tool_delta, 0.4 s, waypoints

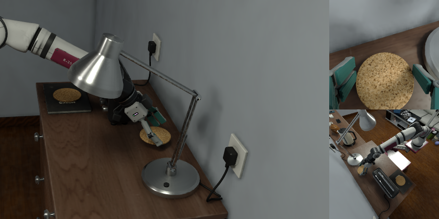R 79 756 1178, 67 74 6, 1 8 -100, 97. Camera 806, 6 49 87, 99 -13 0

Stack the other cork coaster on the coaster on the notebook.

R393534388510499489494
